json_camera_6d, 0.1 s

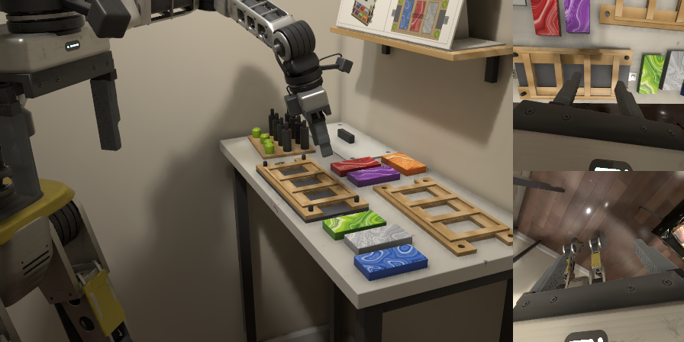R -177 -13 520, 5 93 37, -37 36 -86, 110. L 128 -52 1056, 29 87 40, 13 38 -92, 57. Base. Camera 465, -5 -93 -37
{"right": {"position": [-0.177, -0.013, 0.520], "rotation": [0.928, 0.090, -0.361, -0.368, 0.362, -0.857], "gripper": 0.110}, "left": {"position": [0.128, -0.052, 1.056], "rotation": [0.949, -0.315, 0.002, 0.128, 0.381, -0.916], "gripper": 0.057}, "base": [0.000, 0.000, 0.000]}

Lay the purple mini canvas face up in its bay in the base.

{"right": {"position": [-0.177, -0.013, 0.520], "rotation": [0.928, 0.089, -0.360, -0.367, 0.362, -0.857], "gripper": 0.110}, "left": {"position": [0.170, -0.044, 1.090], "rotation": [0.922, -0.383, 0.054, 0.206, 0.368, -0.907], "gripper": 0.057}, "base": [0.000, 0.000, 0.000]}
